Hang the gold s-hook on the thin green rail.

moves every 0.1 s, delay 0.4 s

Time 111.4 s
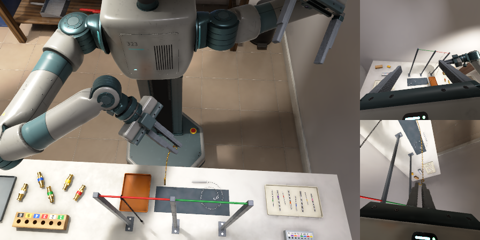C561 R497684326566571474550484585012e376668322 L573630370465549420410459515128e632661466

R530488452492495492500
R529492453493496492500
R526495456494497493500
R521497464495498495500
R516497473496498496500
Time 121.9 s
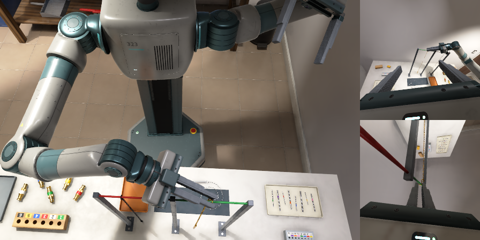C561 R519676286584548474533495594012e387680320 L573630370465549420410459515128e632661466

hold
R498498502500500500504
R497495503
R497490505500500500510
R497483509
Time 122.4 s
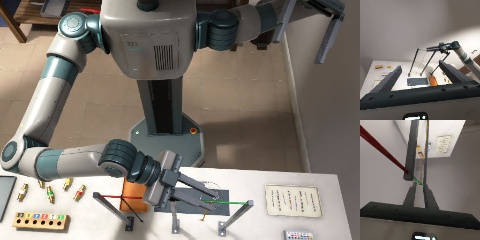C561 R519676286584548474533494594024e387680320 L573630370465549420410459515128e632661466

R497477514500500500514
R498472520
R500469525500500500513
R502469528
R502471528499500500505
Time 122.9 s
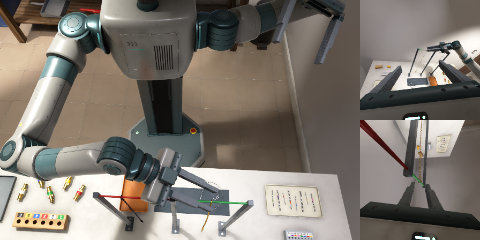C561 R519674287583548474533494594038e387678320 L573630370465549420410459515128e632661466

R502478523
R501485516
R500492509
hold
hold
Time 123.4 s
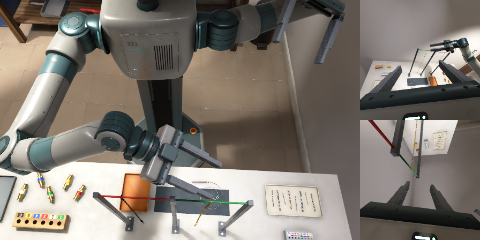C561 R519661297583548473533495594070e388669318 L573630370465549420410459515128e632661466

hold
hold
hold
hold
hold
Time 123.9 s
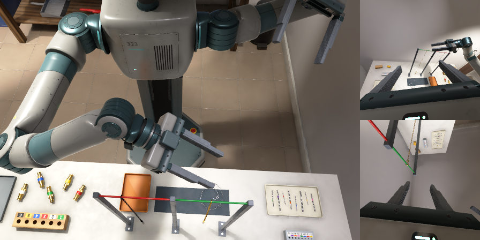C561 R520658301583548473533495594070e389666318 L573630370465549420410459515128e632661466

hold
hold
hold
hold
hold
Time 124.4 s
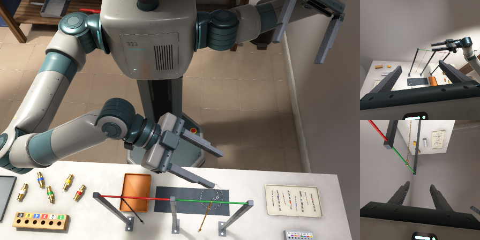C561 R520658301583548473533495594070e389666318 L573630370465549420410459515128e632661466

hold
hold
hold
hold
hold
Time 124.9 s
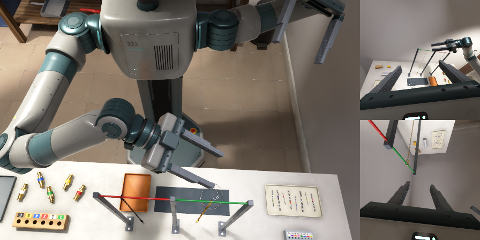C561 R520658301583548473533495594070e389666318 L573630370465549420410459515128e632661466

hold
hold
hold
hold
hold
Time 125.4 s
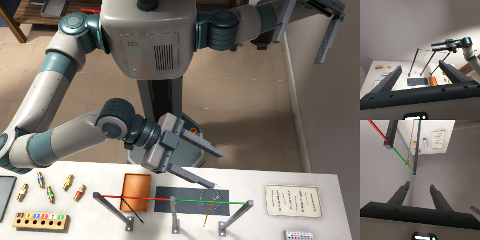C561 R520658301583548473533495594070e389666318 L573630370465549420410459515128e632661466

hold
hold
hold
hold
hold
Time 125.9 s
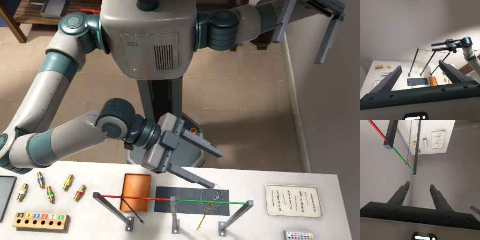C561 R520658301583548473533495594070e389666318 L573630370465549420410459515128e632661466

hold
hold
hold
hold
hold
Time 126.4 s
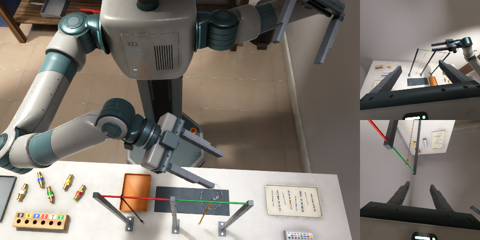C561 R520658301583548473533495594070e389666318 L573630370465549420410459515128e632661466

hold
hold
hold
hold
hold
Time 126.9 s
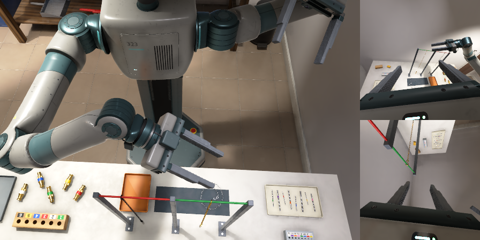C561 R520658301583548473533495594070e389666318 L573630370465549420410459515128e632661466

hold
hold
hold
hold
hold
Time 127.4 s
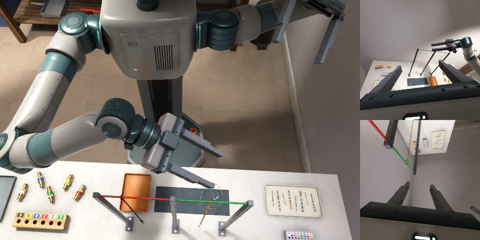C561 R520658301583548473533495594070e389666318 L573630370465549420410459515128e632661466

hold
hold
hold
hold
hold
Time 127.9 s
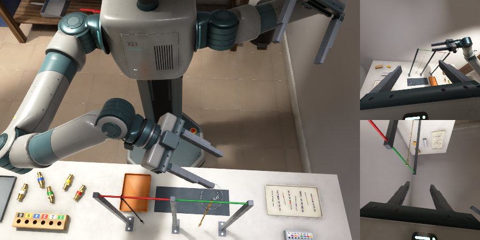C561 R520658301583548473533495594070e389666318 L573630370465549420410459515128e632661466

done
